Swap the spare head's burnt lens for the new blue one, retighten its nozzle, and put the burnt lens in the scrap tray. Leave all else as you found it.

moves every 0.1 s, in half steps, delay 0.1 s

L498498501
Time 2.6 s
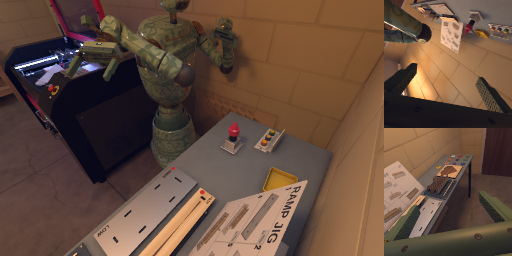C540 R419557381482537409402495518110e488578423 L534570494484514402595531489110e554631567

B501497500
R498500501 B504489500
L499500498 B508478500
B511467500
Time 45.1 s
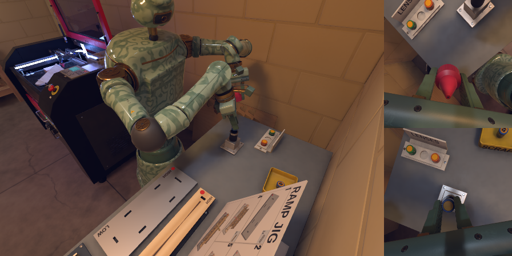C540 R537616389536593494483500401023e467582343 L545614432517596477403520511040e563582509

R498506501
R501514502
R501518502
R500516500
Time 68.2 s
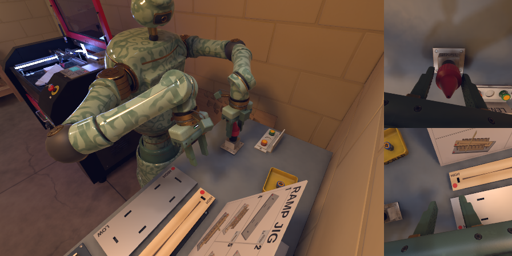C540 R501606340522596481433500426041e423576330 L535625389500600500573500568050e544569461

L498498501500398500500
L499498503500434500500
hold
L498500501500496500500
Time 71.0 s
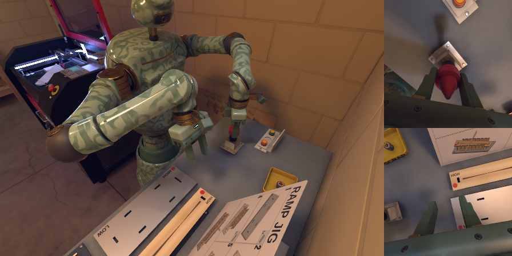C540 R501606340522596480433500426041e423576330 L535625390499600500493500400040e542563461

L501498497499538498500
L499498498497554499500
L498498497498558501500
L501500497497542499500
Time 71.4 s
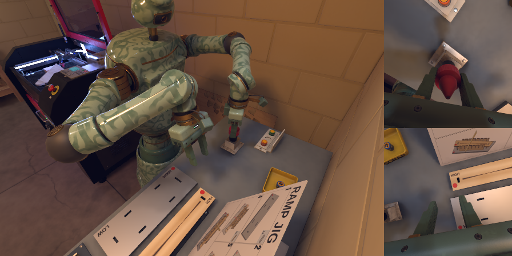C540 R501606340522596481433500426041e423576330 L535625390500600501466501406041e542562461

L499500498497520499500
hold
L499498498500502500500
hold
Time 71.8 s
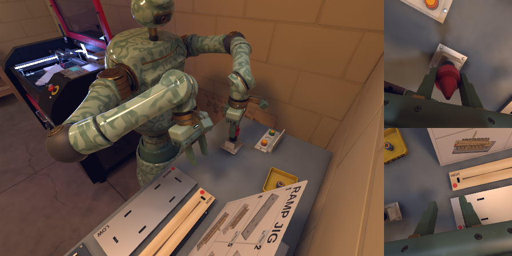C540 R501606340522596481433500426041e423576330 L535625390500600500454500411040e542562461

hold
L499498498500500500540
hold
hold
L498500501
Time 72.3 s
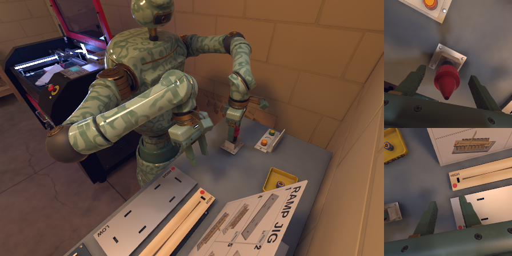C540 R501606340522596481433500426041e423576330 L535625389500600500454500411080e542562461

L498496501
L498478501
L498454501497500499500
L500428500491492496500
L499412503483484494500
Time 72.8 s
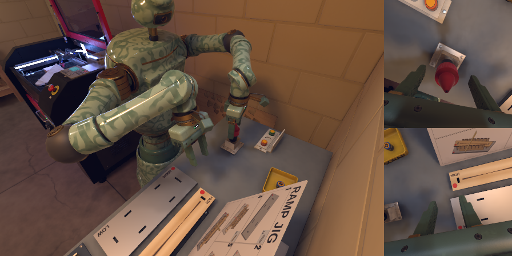C540 R501606340522596481433500426041e423576330 L535621389500600500454500411080e541559462

L491416524477478492500
L481432550474476494500e543464579
L473454569474476494500e550482591
L471472574475476496500
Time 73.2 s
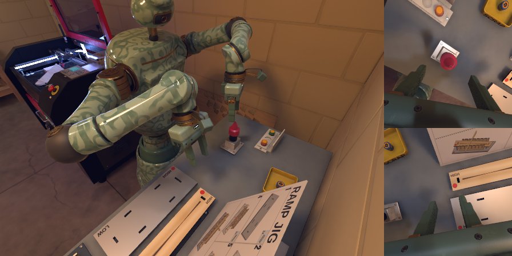C540 R501606340522596481433500426041e423576330 L533604394506599485467488407080e546549473

L474486563480482498500
L480492546486488499500
L491496524
L496498509498498501500
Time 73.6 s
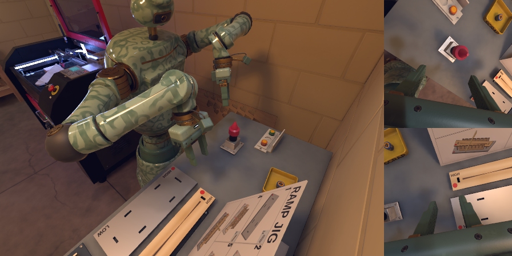C540 R501606340522596481433500426041e422576330 L528600407512595470479473406080e553548488

hold
hold
hold
hold
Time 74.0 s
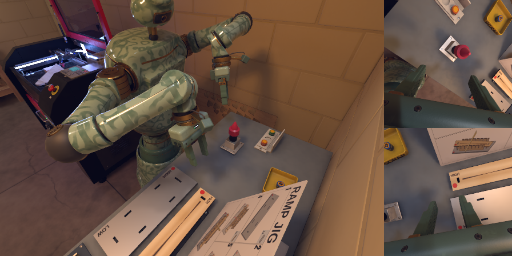C540 R501606340522596481433500426041e423576330 L527600408512594469480472406080e554548489

hold
hold
hold
hold
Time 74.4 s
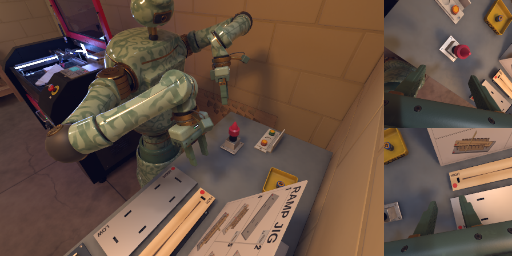C540 R501606340522596481433500426041e423576330 L527600408512595470480472406080e554548489

hold
hold
hold
hold
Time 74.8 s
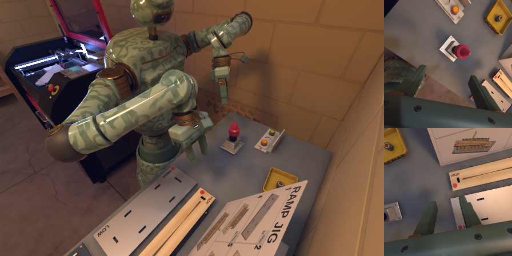C540 R501606340522596481433500426041e423576330 L527600408512595470480472406080e554548489

done
